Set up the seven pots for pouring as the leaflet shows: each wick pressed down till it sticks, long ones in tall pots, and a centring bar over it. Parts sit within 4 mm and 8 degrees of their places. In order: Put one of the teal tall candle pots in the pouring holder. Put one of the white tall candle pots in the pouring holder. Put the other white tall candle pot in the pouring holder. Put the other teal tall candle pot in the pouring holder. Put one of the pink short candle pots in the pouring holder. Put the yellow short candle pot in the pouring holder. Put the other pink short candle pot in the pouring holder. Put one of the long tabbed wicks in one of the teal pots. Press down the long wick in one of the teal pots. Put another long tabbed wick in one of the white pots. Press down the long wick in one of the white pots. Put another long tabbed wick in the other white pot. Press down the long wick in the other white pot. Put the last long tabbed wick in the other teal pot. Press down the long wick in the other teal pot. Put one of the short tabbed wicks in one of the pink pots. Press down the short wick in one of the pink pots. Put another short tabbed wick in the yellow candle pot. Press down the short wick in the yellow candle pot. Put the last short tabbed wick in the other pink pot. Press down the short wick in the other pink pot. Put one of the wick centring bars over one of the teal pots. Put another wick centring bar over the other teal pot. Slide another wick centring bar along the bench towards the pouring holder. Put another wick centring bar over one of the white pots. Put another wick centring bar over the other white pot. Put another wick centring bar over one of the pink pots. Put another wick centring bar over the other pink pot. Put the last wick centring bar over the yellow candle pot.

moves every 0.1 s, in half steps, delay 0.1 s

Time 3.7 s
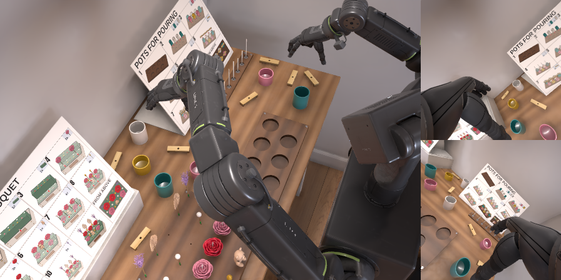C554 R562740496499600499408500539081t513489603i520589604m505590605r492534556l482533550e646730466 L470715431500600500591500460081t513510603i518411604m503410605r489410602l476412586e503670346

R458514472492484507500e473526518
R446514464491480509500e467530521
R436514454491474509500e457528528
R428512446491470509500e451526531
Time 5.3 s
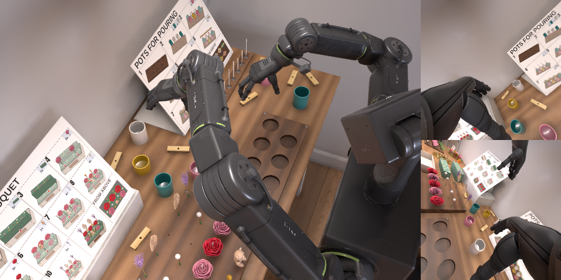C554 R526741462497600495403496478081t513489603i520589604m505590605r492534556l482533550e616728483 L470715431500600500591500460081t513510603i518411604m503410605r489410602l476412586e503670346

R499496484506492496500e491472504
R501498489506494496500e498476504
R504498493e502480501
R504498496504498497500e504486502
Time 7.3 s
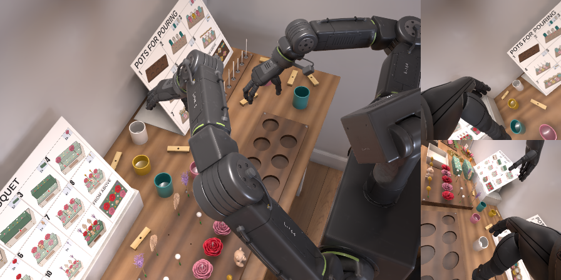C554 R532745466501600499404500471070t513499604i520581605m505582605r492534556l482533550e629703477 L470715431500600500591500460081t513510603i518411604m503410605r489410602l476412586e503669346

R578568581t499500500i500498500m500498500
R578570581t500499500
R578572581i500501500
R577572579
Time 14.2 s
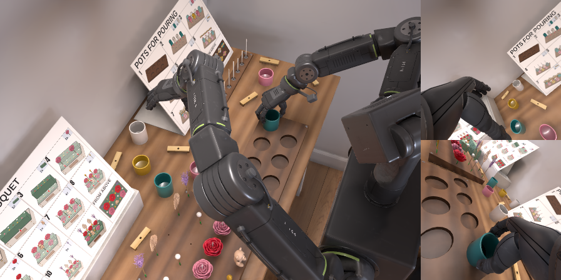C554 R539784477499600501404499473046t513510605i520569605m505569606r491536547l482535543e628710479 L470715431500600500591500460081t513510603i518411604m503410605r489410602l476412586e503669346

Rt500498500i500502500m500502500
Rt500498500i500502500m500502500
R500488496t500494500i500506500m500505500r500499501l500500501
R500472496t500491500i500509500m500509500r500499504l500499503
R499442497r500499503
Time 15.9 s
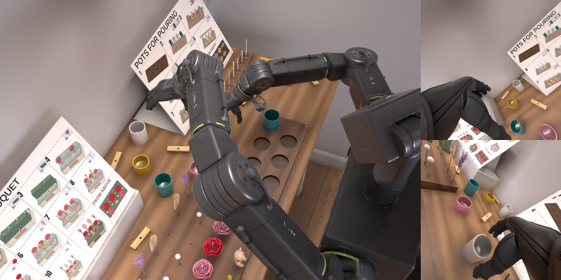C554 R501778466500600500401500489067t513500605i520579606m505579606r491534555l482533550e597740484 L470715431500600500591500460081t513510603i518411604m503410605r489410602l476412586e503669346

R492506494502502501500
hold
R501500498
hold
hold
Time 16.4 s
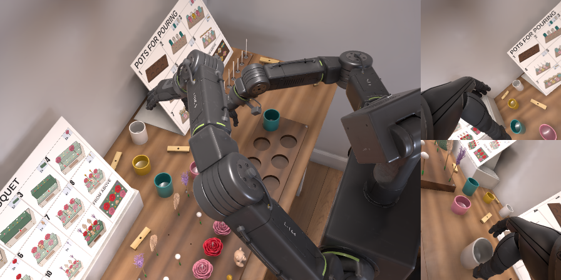C554 R500779466500600500401500490067t513500605i520579606m505579606r491534555l482533550e596741483 L470715431500600500591500460081t513510603i518411604m503410605r489410602l476412586e503669346

hold
R501510498
R501522498498500499500
R501532498
R501534498
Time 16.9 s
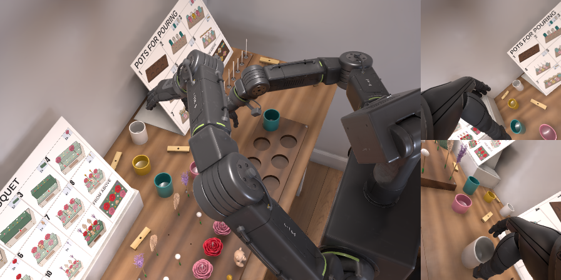C554 R500782466500600500401500490067t513500605i520579606m505579606r491534555l482533550e596742483 L470715431500600500591500460081t513510603i518411604m503410605r489410602l476412586e503669346

R502526496
hold
hold
hold
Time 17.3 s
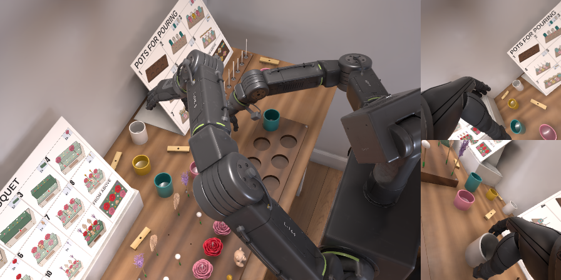C554 R500785466500600500401500490067t513500605i520579606m505579606r491534555l482533550e596743483 L470715431500600500591500460081t513510603i518411604m503410605r489410602l476412586e503669346

hold
R501500498t500504500i500495500m500495500
Rt500510500i500490500m500490500
Rt500511500i500489500m500489500
Rt500503500i500499500m500497500
Rt500510500i499496500m500495499r500500499l500500499
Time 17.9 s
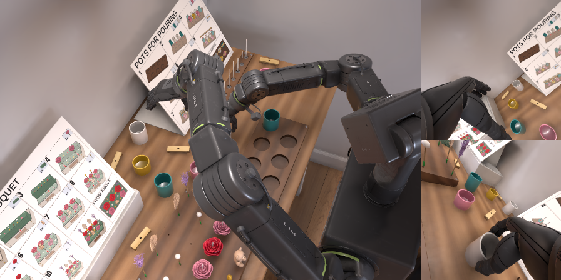C554 R500786466500600500401500490049t513508605i520570606m505570606r491534555l482533550e596743483 L470715431500600500591500460081t513510603i518411604m503410605r489410602l476412586e503669346

Rt501523496i499489499m500489497r500500498l500500498
Rt503538489i498480497m500481495l501500498
Rt503537487i499480496m500480494r500500498l501501498
Rt503535488i498479495m500479494r500500498l501501498
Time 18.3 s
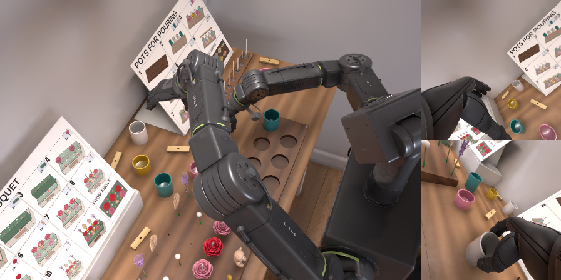C554 R500786466500600500401500490044t513513605i520569606m505569605r491534553l482533548e596743483 L470715431500600500591500460081t513510603i518411604m503410605r489410602l476412586e503669346

R501496498t502529492i499482497m500483496r500500498
R504484497t501523495i499487498m499487497r500500498l500500498
R509470496502498501500t501517497i499491499m499491498r500500498l500500498
R538456488502494501500t500513498i499493499m500493499r500500498
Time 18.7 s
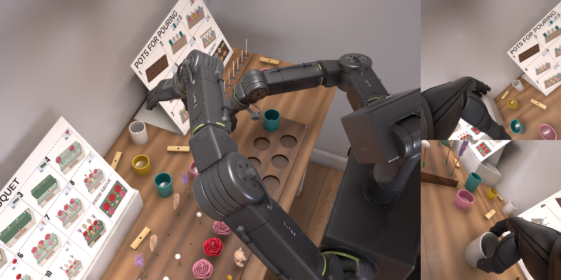C554 R500784466500600500401500489044t513511605i521568605m505568605r492534551l482534546e597743483 L470715431500600500591500460081t513510603i518411604m503410605r489410602l476412586e503669346

R568450480502488501500t500510499i499495500m500494499r500500498l500500498
R601454472500484500500t500507500i499496500m500496500r500501498
R620464466500480500500t500507500i499497500l500501499
R625478464500478500500t501511499i499495500m500495499
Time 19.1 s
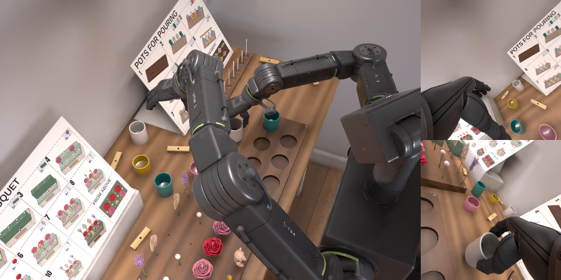C554 R514777463499600501402499482046t513509605i520568605m505568606r492535548l482534544e610732484 L470715431500600500591500460081t513510603i518411604m503410605r489410602l476412586e503669346

R617490467500480500500t501517497i499492499m500492498r500501499
R584508475500486500500t502523496i499489499m500489498
R550522485r500501499l500500499
R521522493t501521496m500489497
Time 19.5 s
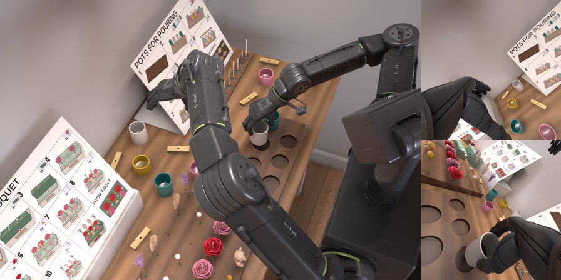C554 R529777459498600501404499473044t513511605i520568606m505567606r492535548l482535544e622716482 L470715431500600500591500460081t513510603i518411604m503410605r489410602l476412586e503669346

R508514497t501519497i499490499m500490498
Rt501517498i499491499m500491498l500501500
Rt501516498i499492499m501492498
Rt500515498m501493498
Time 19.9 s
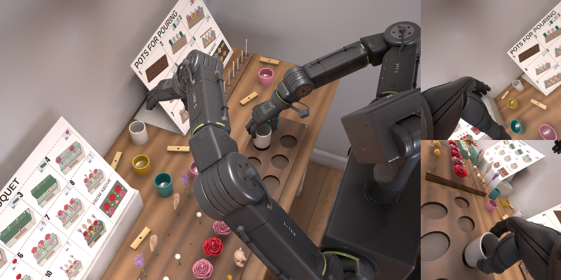C554 R530779459499600501404499473045t513510605i520568606m505567606r492536547l481535543e623716481 L470715431500600500591500460081t513510603i518411604m503410605r489410602l476412586e503669346

Ri500493499
R500500496t500514498
R500504496501498498500
R500508496t501514498
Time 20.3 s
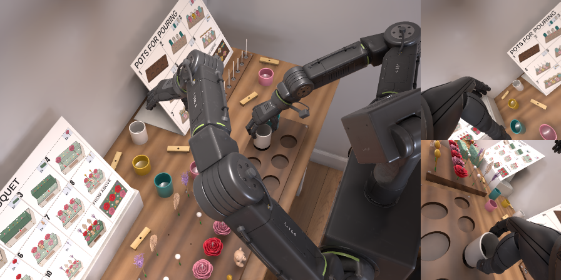C554 R530779458499600501404499472045t513510605i520568605m506567605r492536547l481535543e622716482 L470715431500600500591500460081t513510603i518411604m503410605r489410602l476412586e503669346

R501512498
R501514498500500500500t501516498
R501516498
R501516498
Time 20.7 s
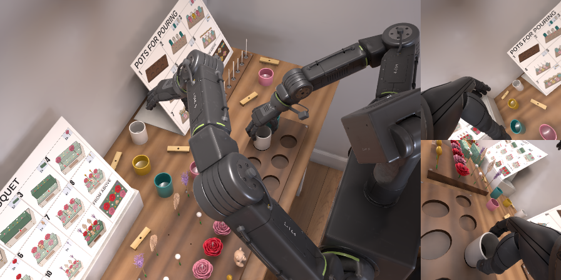C554 R530782459500600501404500472045t513510605i520568605m506567605r492536547l481535543e622717482 L470715431500600500591500460081t513510603i518411604m503410605r489410602l476412586e503669346

R502516496
R502512496
hold
hold
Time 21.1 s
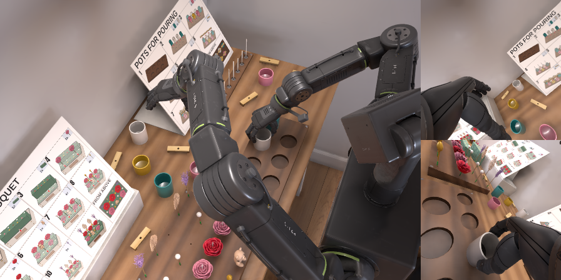C554 R530784458500600501404500472045t513510605i520568605m506567605r492536547l481535543e621718482 L470715431500600500591500460081t513510603i518411604m503410605r489410602l476412586e503669346

Rt502517497
hold
hold
R501500498t500508500i499496500m500496500 L498492486
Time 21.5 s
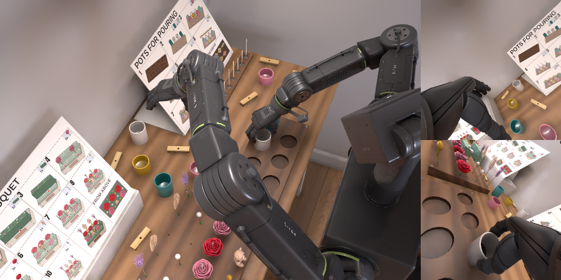C554 R530785458500600501404500472045t514510604i520568605m506568605r492536547l481535543e621718482 L470715431500600500591500460081t513510603i518411604m503410605r489410602l476412586e503669346

Rt499500500i500499500m500499500 L493488470500502500500
Rt499499500i500501500m500501500 L482488437500506500500
Rt500499500i500502500m500502500 L471494405500510500500
Rt500498500i500502500m500502500 L462498380500512500500e467488383
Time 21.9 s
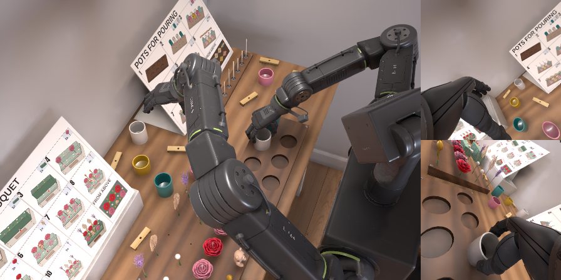C554 R530785459499600501404500472048t513508604i521569605m506569605r492536547l481535543e621719482 L467714423500600500590500457081t513510603i518411604m503410605r489410602l476412586e500667337

R500496496t500497500i500503500m500503500 L457498367500514500500e471494371
R501484498t500492500i500508500m500508500r500500501l501498502 L456500364500514500500e475502367
R501466498t500492500i500509500m500509500r500498505l500499503 L456500364500514500500e478512366
R501434498r500499504l501498504 L457500367500514500500e483522373
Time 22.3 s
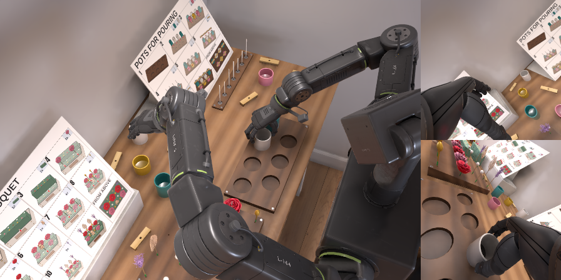C554 R530783458499600501404500472062t513502605i521576606m506576606r492535549l482534545e622718482 L460714402499600501587501450081t513510603i518411604m503410605r489410602l476412586e496667315

R497404496500502500500t500498500l500499502 L462502376498512499500e489528383
R481386497500504500500r500500502l500500501 L471506402498510499500e493526411
R461382498499508502500i499500500l500500501 L480510432
R428400500498514504500r500500502 L488510465
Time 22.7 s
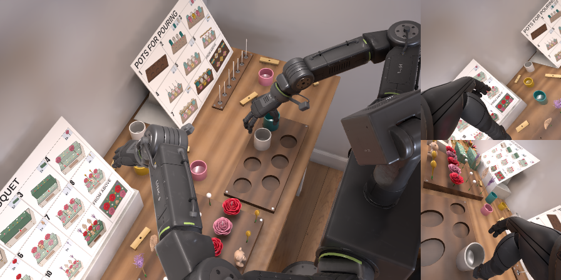C554 R527766458499600501403500474067t513500605i520579605m506579605r492534552l482534547e622716482 L454715384500600500583501445081t513510603i518411604m503410605r489410602l476412586e494671298

R401422502499522506500r500500502l500500501 L496506487
R379442504498526508500l500500501e358610520
R370450504498528508500r500500502l500500501e347582511
R369456503500528509500r500499501l501499502e355540503
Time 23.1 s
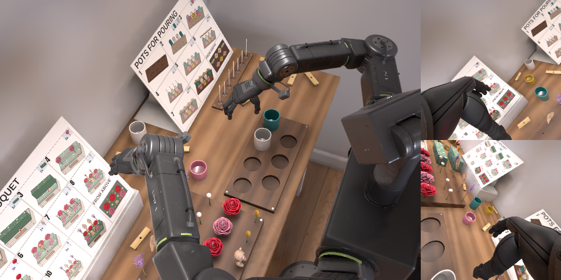C554 R509754459496600499401496487067t513500605i520579605m506579605r492534554l482533548e602732485 L453716383500600500583500445081t513510603i518411604m503410605r489410602l476412586e494672296

R369458502500528509500e367504498
R369460503502528510500e376476494
R369460508502528510500e383460488
R366462513504528511500e386458481
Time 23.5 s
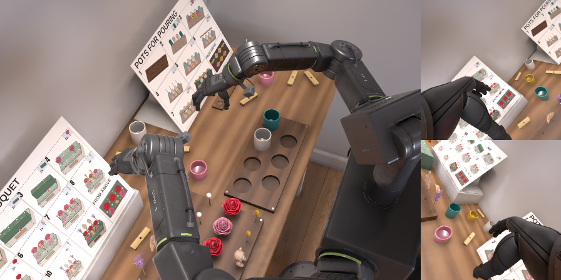C554 R487748460492600500400492503067t513500605i520579605m506579605r492533555l482532550e580731484 L454716382500600500583500445081t513510603i518411604m503410605r489410602l476412586e494672296

R367464516504528511500e383466470
R366466518504528511500e386476461
R368468519504528511500
R367472520504528511500
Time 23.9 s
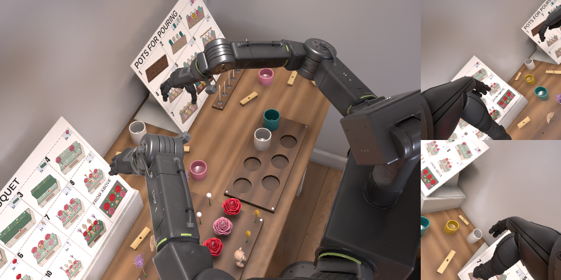C554 R464742463488599502402487518067t513500605i520579605m506579605r492533555l482532550e561726479 L454716382500600500583500445081t513510603i518411604m503410605r489410602l476412586e494672296

R368478521504528511500
R369500520504528511500
R377524519506526510500
R400564517504522509500
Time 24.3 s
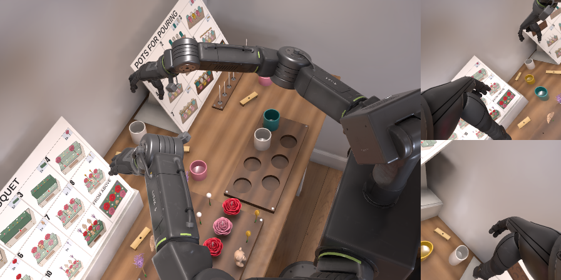C554 R442740467484599505407483533067t513500605i520579605m506579605r492533555l482532550e543723467 L453716382500600500583500445081t513510603i518411604m503410605r489410602l476412586e494672296

R427596512505516507500
R460624509
R481636506
R496636504
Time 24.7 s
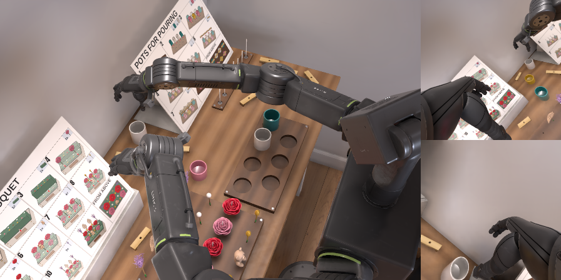C554 R432758468482598508410480539067t513500605i520579605m506579605r492533555l482532550e537730459 L453716382500600500583500445081t513510603i518411604m503410605r489410602l476412586e494672296

R502628501
R503602499
R503572499
R503540499
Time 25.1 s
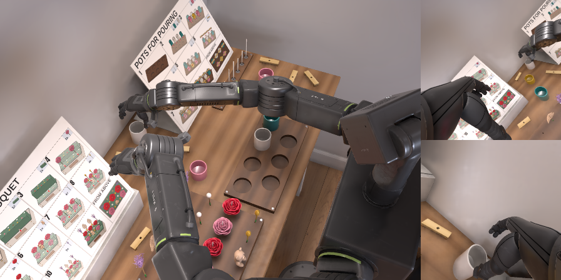C554 R432776469482598508410480539067t513500605i520579605m506579605r492533555l482532550e537739457 L453716382500600500583500445081t513510603i518411604m503410605r489410602l476412586e494672296

hold
hold
hold
hold
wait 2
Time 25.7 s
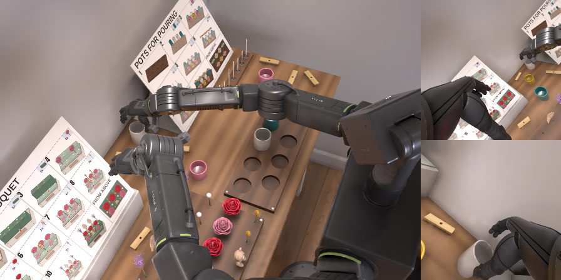C554 R432779469481598508410480539067t513500605i520579605m506579605r492533555l482532550e537740456 L453716382500600500583500445081t513510603i518411604m503410605r489410602l476412586e494672296

R504496500 L504498497
hold
hold
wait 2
R504510502500502500500
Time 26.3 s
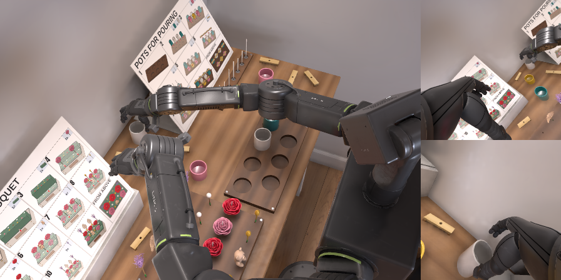C554 R432779469481598508410480539067t513500605i520579605m506579605r492533555l482532550e537740457 L454716382500600500583500445081t513510603i518411604m503410605r489410602l476412586e494672296

R505522503
R505534503499502502500
R504536500
R503528499
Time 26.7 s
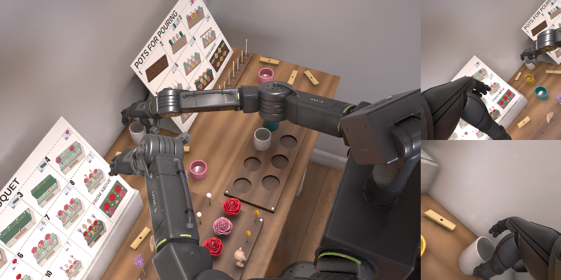C554 R432783469481598508411479540067t513500605i520579605m506579605r492533555l482532550e538742456 L454716382500600500583500445081t513510603i518411604m503410605r489410602l476412586e494672296

hold
L503498499
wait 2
Rt500506500i500495500m500495500
R503500499t500511500i500489500m500489500
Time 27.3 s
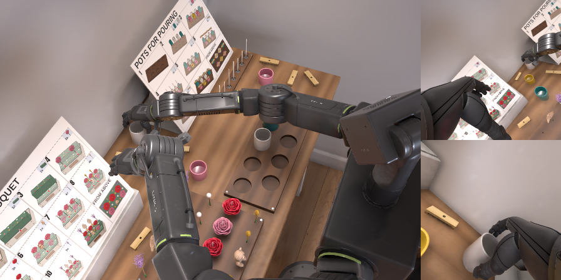C554 R432785469481598508411479540067t513500605i520579605m506579605r492533555l482532550e538743455 L454716382500600500583500445081t513510603i518411604m503410605r489410602l476412586e494671296

Rt500512500i500489500m500488500
Rt500504500i500499500m500498500
Rt500514499i500496500m500495499r500501499l500501499
Rt502529494i499488499m499488497r500500498l500500498
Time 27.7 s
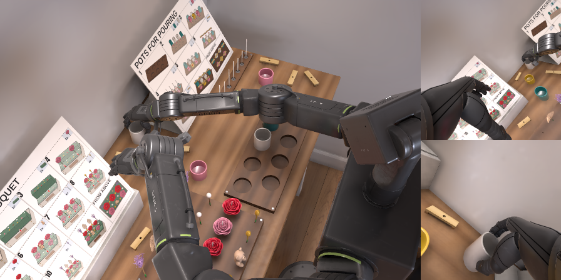C554 R432786469481598508411479540050t513508605i520571606m506571606r492533555l482532550e538743455 L454716382500600500583500445081t513510603i518411604m503410605r489410602l476412586e494671296

Rt503538489i499481498m499481495r500500497
Rt503535489i499482497l501500498
Rt503535489i498478496m500478494r500500498l501501498
R504496500t502531491i498481497m500481495r500500498
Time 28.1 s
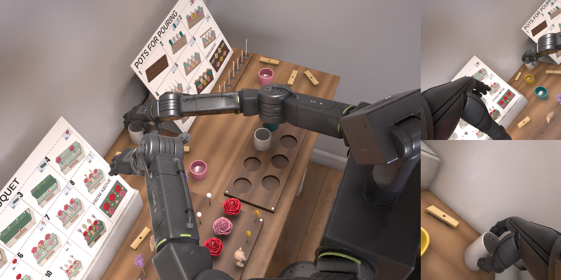C554 R432786469481598508411479540045t513513605i520570606m505570605r492534552l482533547e537743455 L454716382500600500583500445081t513510603i518411604m503410605r489410602l476412586e494671296

R504482500t501525494i499485498m500485497r500500498l500500498
R503464499t501519496i499490499m500489498r500500498l500500498
R503426499t500510498i499494499m500493499r500500498e497464514
R504394497t501507499i499496499m500495499r500500498l500500498
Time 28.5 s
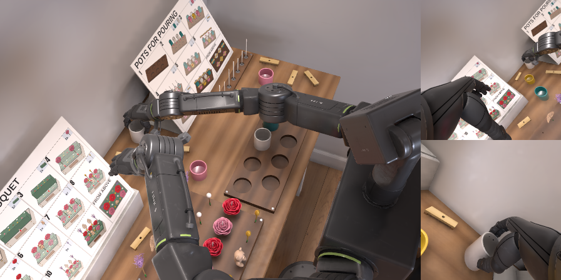C554 R432783469481598508411479540045t513511605i520569605m505569605r492534550l482533545e538741457 L454716382500600500583500445081t513510603i518411604m503410605r489410602l476412586e494672296

R504370497t501506500i499497500m500496500r500501499l500501499
R508358497t501510499i500496500m500495499
R520358492500496500500t501516498i499494500m500493499
R541366485500490500500t501523496i499490499m500489498r499501499
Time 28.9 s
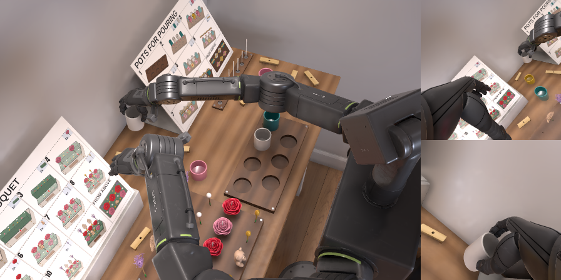C554 R433762469481598508411479540047t513509605i520569605m505569605r492534549l482534544e538731460 L454716382500600500583500445081t513510603i518411604m503410605r489410602l476412586e494672296

R575396475500480500500t502527494i499487498m500487497e552472557
R605430465501472498500l500501499e580492572 L504498500
R626472458501468498500t501525495i499488499r500501499e600510577
R634504455501466498500t501522496i499489499m500488497e610522571
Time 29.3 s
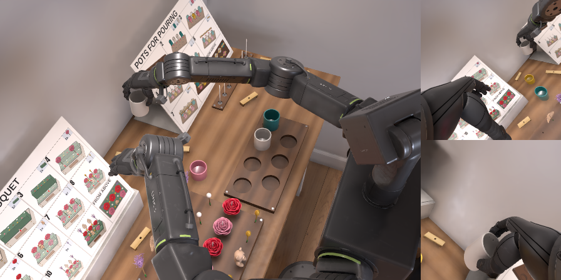C554 R448745464479598506406478527045t513511604i520568605m505569605r491535548l482535543e549728471 L454716382500600500583500445081t513510603i518411604m503410605r489410602l476412586e494672296

R637526455498464499500t501520497i499491499m500490498e616526563
R638534453498464499500t501517497i499493499m500492498e619526553
R636540452499464497500t501515498i499494499m500493499e621518545
R636542452499464497500t501513499e623512537
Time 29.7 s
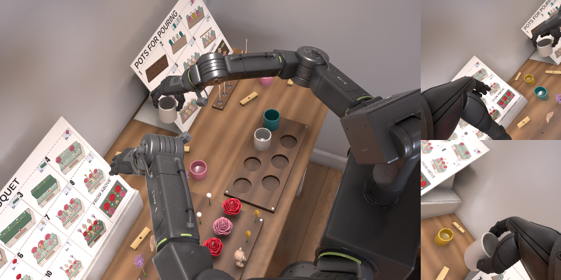C554 R467749458478598503403478511045t513510605i520568605m505569605r492536547l482535543e569733481 L454716382500600500583500445081t513510603i518411604m503410605r489410602l476412586e494672296

R635544454499462497500e620500529
R635546454499462497500t501516498i499493500m500491499
R632550455499462497500t501519497i499492500m500491498
R630554455498464499500t501522496i499491499m500489498
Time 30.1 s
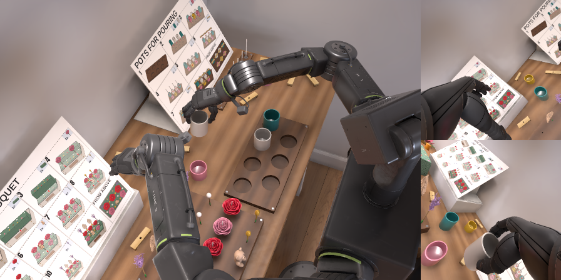C554 R489756450478598499403478490046t513510605i520568605m505568605r492536547l482535543e590732486 L454716382500600500583500445081t513510603i518411604m503410605r489410602l476412586e494672296

R626564458498464499500t502523496i499490499
R623572461498464499500t501522496
R616578464499464497500t501520497i499491499m500490498
R605580470499466497500
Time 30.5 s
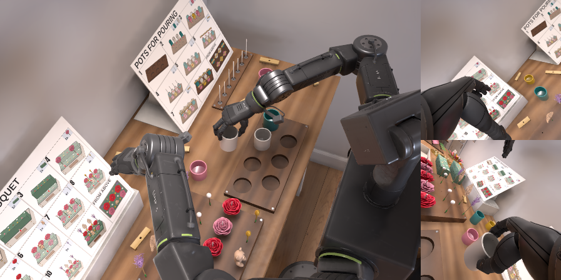C554 R510767444479598495407478470045t513510605i520568605m505568605r492536547l482535543e610727485 L454715382500600500583500445081t513510603i518411604m503410605r489410602l476412586e494672296

R576570478498474499500t501519497i499492499m500491498
R547556486498484499500t501518497i499493499
R524534492
hold
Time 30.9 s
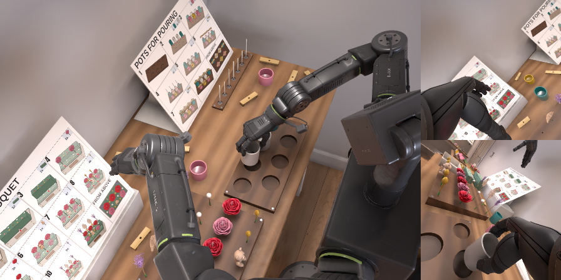C554 R522778440480598492412478458045t513510605i520568605m505568605r492536547l482535543e617724483 L454715382500600500583500445081t513510603i518411604m503410605r489410602l476412586e494672296

hold
R502500496
hold
hold
R500504496503500495500
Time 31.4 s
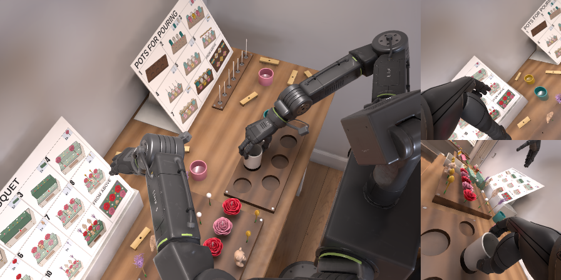C554 R522779440481598491412479458045t513510605i520568605m505568605r492536547l482535543e617724483 L454715382500600500583500445081t513510603i518411604m503410605r489410602l476412586e494672296

R498508495507500490500
R498508495
R499508497
R501506498
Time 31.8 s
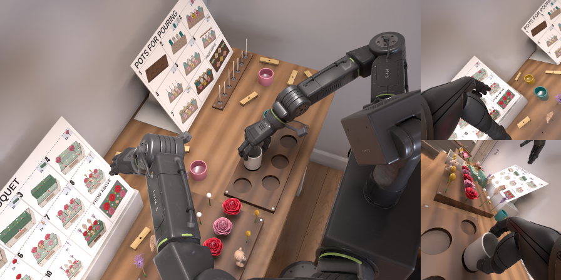C554 R522781440485599494411484457045t513510605i520568605m505568605r492536547l482535543e615726484 L454716382500600500583500445081t513510603i518411604m503410605r489410602l476412586e494672296

R503506499
R504510497
R502514496
R502516496
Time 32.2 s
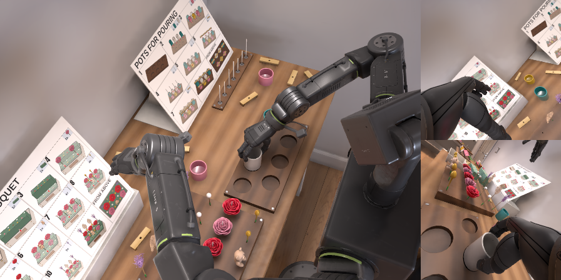C554 R522782440485599494411484457045t513510605i520568605m505568605r492536547l482535543e615727484 L454715382500600500583500445081t513510603i518411604m503410605r489410602l476412586e494672296

R501514498
hold
hold
hold
